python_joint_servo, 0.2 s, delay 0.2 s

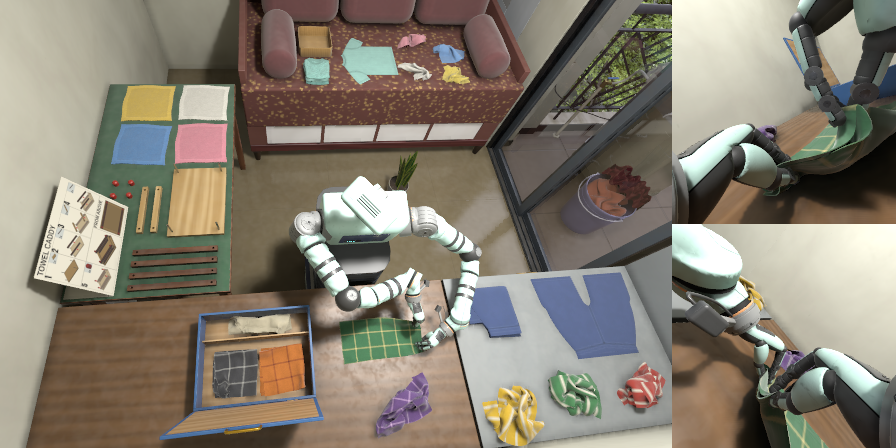R joints 104 -2 -87 88 72 -113 146, 433 208 79, 25 3 -97, 96 13 26, 0, tips 12 33 105, 20 42 105, 2 40 106. L joints 23 59 -21 99 130 -41 -30, 510 220 23, 6 -64 -77, -75 48 -45, 0, tips 12 -32 105, 17 -42 105, 3 -41 106. Torso joints 164. Base. Camera 718 -289 1580, -44 13 -89, 10 99 9
right.servo_j([1.807, -0.029, -1.516, 1.538, 1.252, -1.974, 2.540])
right.gripper.move(0.000)
right.move_thumb(0.012, 0.033, 0.105)
right.move_index(0.020, 0.042, 0.105)
right.move_middle(0.002, 0.040, 0.106)
left.servo_j([0.398, 1.030, -0.371, 1.729, 2.270, -0.712, -0.519])
left.gripper.move(0.000)
left.move_thumb(0.012, -0.032, 0.105)
left.move_index(0.017, -0.042, 0.105)
left.move_middle(0.003, -0.041, 0.106)
torso.move(0.164)
base.move(0.000, 0.000, 0.000)

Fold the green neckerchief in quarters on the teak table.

right.servo_j([1.807, -0.023, -1.514, 1.552, 1.252, -1.977, 2.550])
right.move_thumb(0.014, 0.053, 0.097)
right.move_index(0.017, 0.032, 0.101)
right.move_middle(0.004, 0.034, 0.103)
left.servo_j([0.412, 1.041, -0.379, 1.735, 2.265, -0.715, -0.504])
left.move_thumb(0.015, -0.053, 0.097)
left.move_index(0.017, -0.029, 0.100)
left.move_middle(0.004, -0.034, 0.102)
